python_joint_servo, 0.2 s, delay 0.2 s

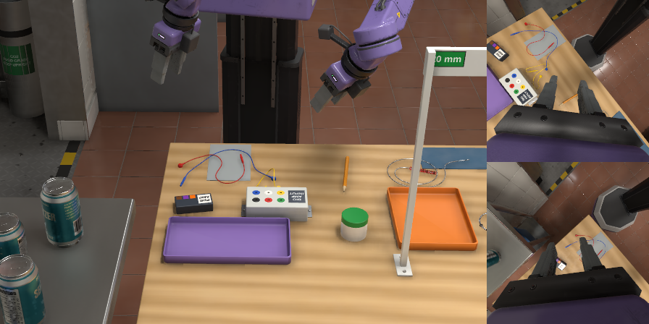R joints 127 -14 26 52 121 108 108, 576 -61 246, -11 -28 -95, -93 36 0, 45. L joints 125 35 29 71 15 -102 90, 534 264 195, -33 -46 -83, -81 58 0, 41. Torso joints 791. Camera 2001 423 979, -82 -19 -54, -22 98 0
right.servo_j([2.216, -0.249, 0.452, 0.904, 2.120, 1.887, 1.887])
right.gripper.move(0.045)
left.servo_j([2.177, 0.614, 0.506, 1.238, 0.260, -1.774, 1.572])
left.gripper.move(0.041)
torso.move(0.791)

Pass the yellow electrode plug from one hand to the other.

right.servo_j([2.117, -0.288, 0.652, 0.934, 1.762, 1.816, 1.647])
right.gripper.move(0.031)
left.servo_j([2.063, 0.686, 0.542, 1.229, 0.423, -1.553, 1.653])
left.gripper.move(0.030)
torso.move(0.792)
